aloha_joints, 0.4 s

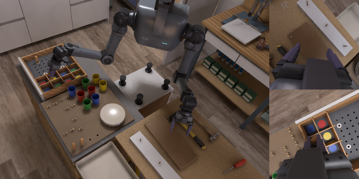R joints 10 9 65 102 -42 -89 31, 333 -677 174, 25 -34 -91, -82 -58 -1, 21. L joints 10 -3 8 110 -2 -90 -6, 559 280 215, 50 -1 -87, 0 -100 1, 94. Torso joints 489. Camera 1307 22 1443, -63 -5 -78, -22 97 11
[0.175, -0.055, 0.135, 1.926, -0.033, -1.574, -0.110, 1.00, 0.166, 0.162, 1.140, 1.775, -0.740, -1.557, 0.537, 0.22, 0.489]

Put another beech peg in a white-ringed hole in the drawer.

[0.175, -0.054, 0.133, 1.926, -0.033, -1.574, -0.108, 1.00, 0.122, 0.295, 1.252, 1.645, -0.665, -1.518, 0.538, 0.00, 0.489]
